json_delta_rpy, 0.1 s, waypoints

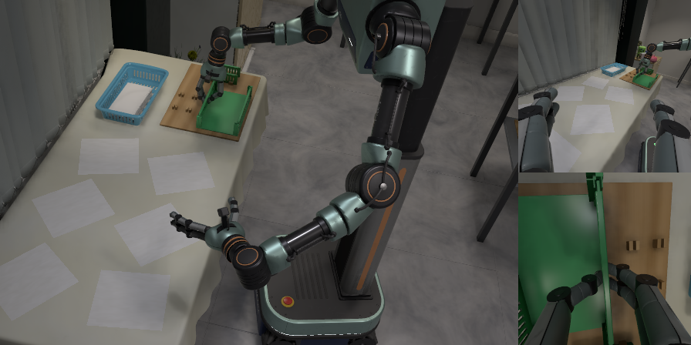R 452 -367 799, 16 9 -98, 95 -30 12, 0, tips 0 -6 144, 12 6 147, -12 7 146. L 491 381 1027, 38 -89 -23, -92 -40 1, 126, tips 0 75 145, 12 -74 147, -12 -74 147. Base. Camera 559 1332 2064, -14 -72 -68, -99 9 11

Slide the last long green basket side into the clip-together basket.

{"right": {"position": {"x": 0.3, "y": 0.6, "z": 0.6}, "thumb": {"thumb_x": 0.0, "thumb_y": -1.6, "thumb_z": 0.0}, "index": {"index_x": 0.0, "index_y": 1.5, "index_z": 0.0}, "middle": {"middle_x": 0.0, "middle_y": 1.5, "middle_z": 0.0}}, "left": {"position": {"x": 0.4, "y": -0.5, "z": 0.4}, "rotation": {"roll": 0.0, "pitch": -0.1, "yaw": 0.0}}, "base": {"forward": 0.4, "left": 0.8, "turn_left": 0.0}}
